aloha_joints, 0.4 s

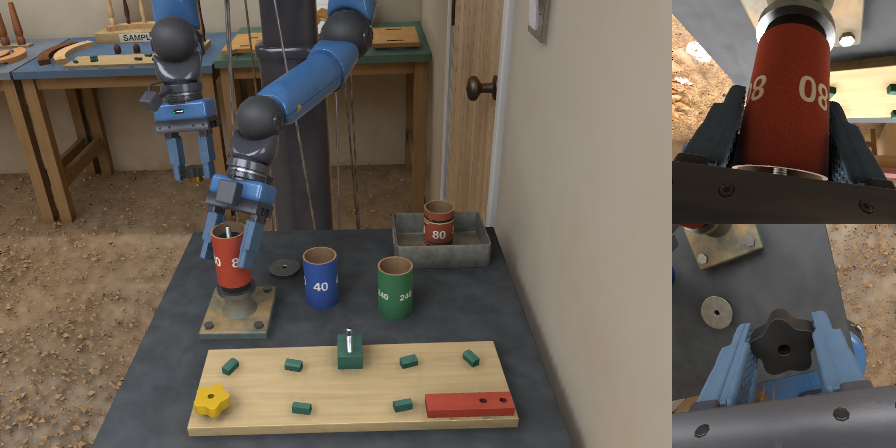R joints -15 -1 112 0 -97 -158, 460 -116 196, 24 6 -97, -12 -99 -10, 44. L joints -25 20 66 0 -50 0, 625 -36 124, 52 -24 -82, 41 91 0, 59. Torso joints 832. Base. Camera 1460 193 640, -87 -6 -48, -4 100 -4
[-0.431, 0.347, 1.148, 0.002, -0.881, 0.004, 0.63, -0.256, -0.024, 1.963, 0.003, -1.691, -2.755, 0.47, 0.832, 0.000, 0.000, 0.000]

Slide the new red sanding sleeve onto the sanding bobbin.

[-0.430, 0.369, 1.040, 0.004, -0.796, 0.001, 0.61, -0.255, -0.021, 1.959, 0.003, -1.691, -2.756, 0.34, 0.832, 0.000, 0.000, 0.000]
